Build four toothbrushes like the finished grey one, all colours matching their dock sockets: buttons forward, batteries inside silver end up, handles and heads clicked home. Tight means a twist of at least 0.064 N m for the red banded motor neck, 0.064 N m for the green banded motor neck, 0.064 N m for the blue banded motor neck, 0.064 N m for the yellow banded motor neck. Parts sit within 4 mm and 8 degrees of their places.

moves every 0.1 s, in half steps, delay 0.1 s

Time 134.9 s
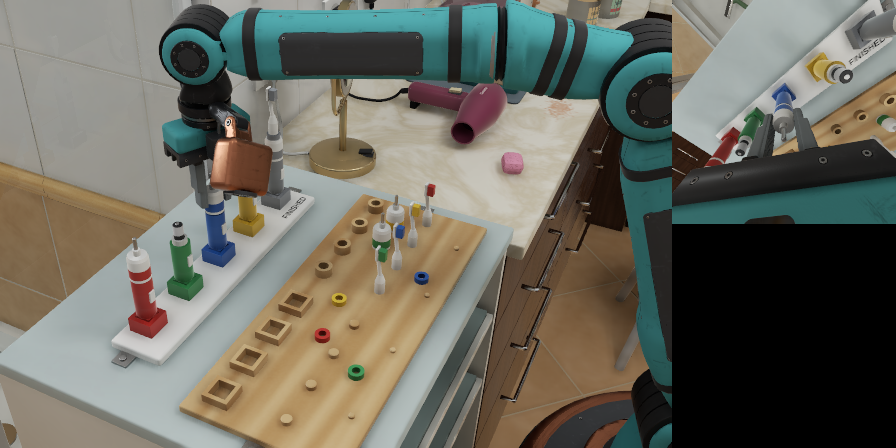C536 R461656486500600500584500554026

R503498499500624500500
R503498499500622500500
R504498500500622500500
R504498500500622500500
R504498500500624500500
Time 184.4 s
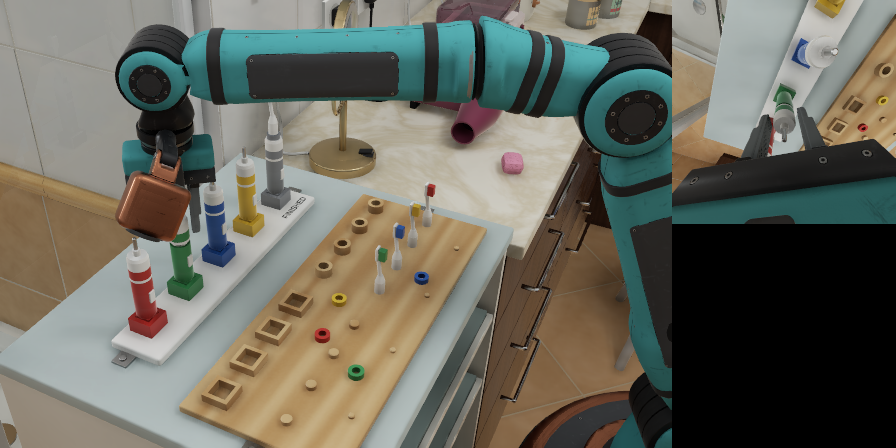C536 R451656467500600500596500528037

hold
R502496501500500500485
hold
R504498502
hold
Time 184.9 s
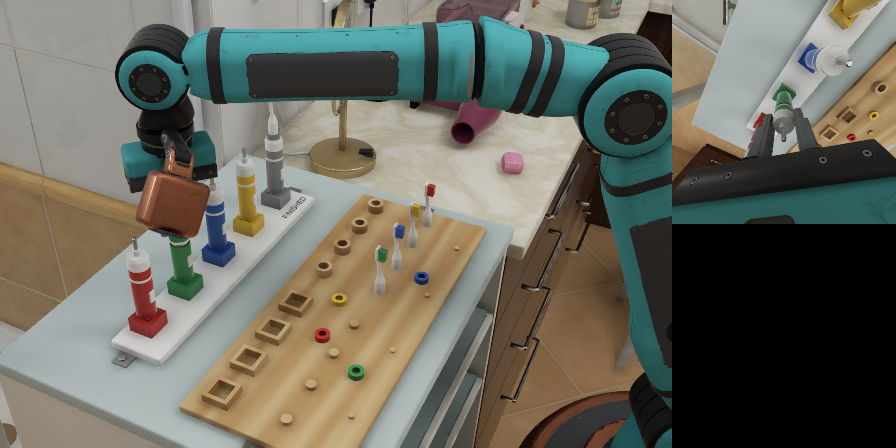C536 R451656467500600500593500536027

R503498499500510500500
R503498499500550500495
R503498499500592500500
R502498501500622500500
R502498501500630500500
R502498501500632500500
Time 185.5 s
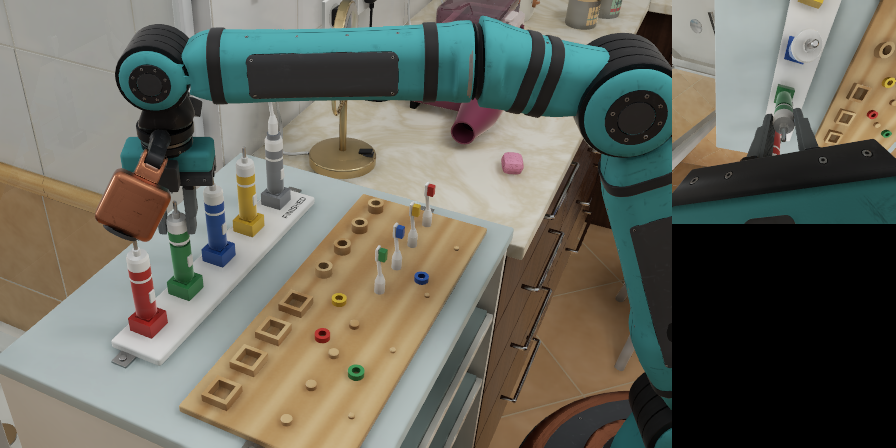C536 R451656467500600500600500492027

R503498499500632500500
R503498499500632500500
R503498499500634500500
R503498499500634500500
R503498499500632500500
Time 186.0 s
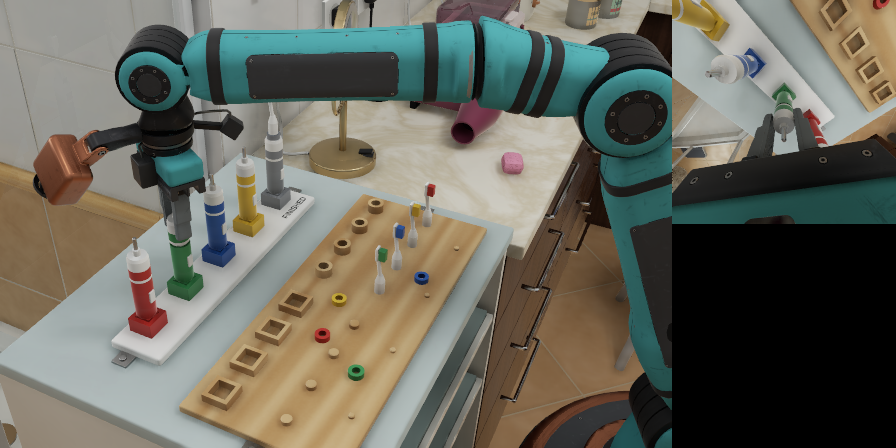C536 R451656467500600500545500411027

R503498499500632500500
R503498499500632500500
R503498499500632500500
R503498499500632500500
R503498499500632500500
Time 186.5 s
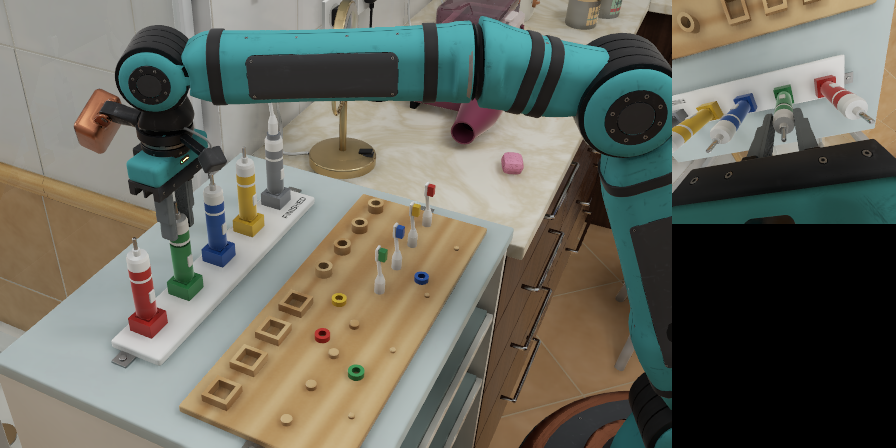C536 R451656467500600500447500415027

R503498499500632500500
R502498501500632500500
R502498501500632500500
R502498501500632500500
R503498499500632500500
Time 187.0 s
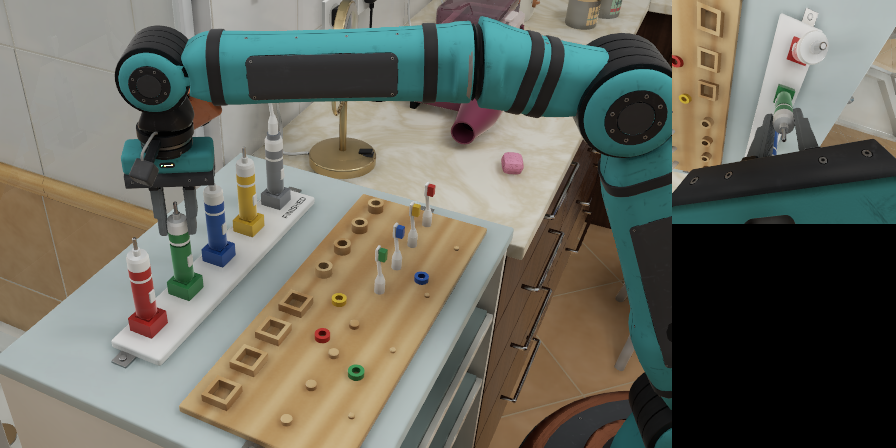C536 R451656467500600500400500502027

R503498499500632500500
R503498499500632500500
R502498501500632500500
R502498501500622500500
R502498501500584500500
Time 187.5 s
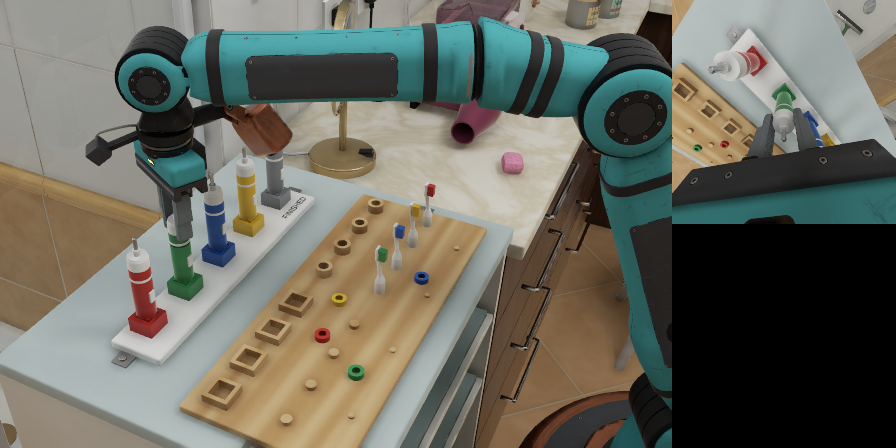C536 R451656467500600500449500586027

hold
hold
hold
R503498499499500502510
hold
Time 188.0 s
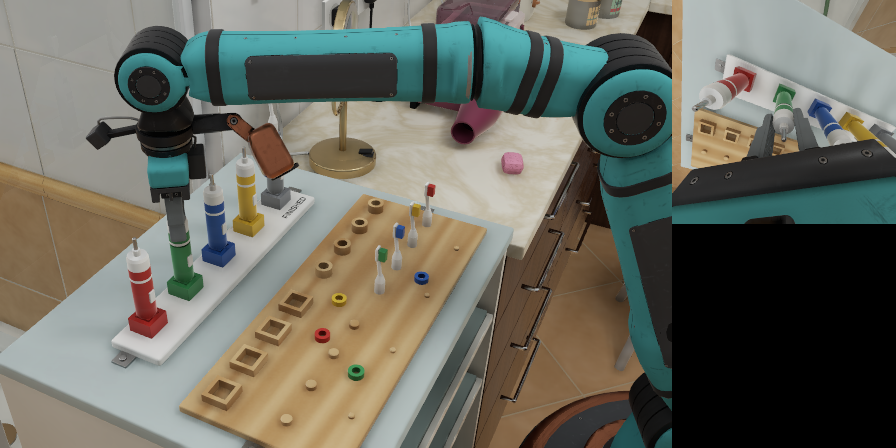C536 R451656467500600500484500599027

hold
R502496501500472500500
R502496501500428500500
R502496501500388500500
R504496500502370501500
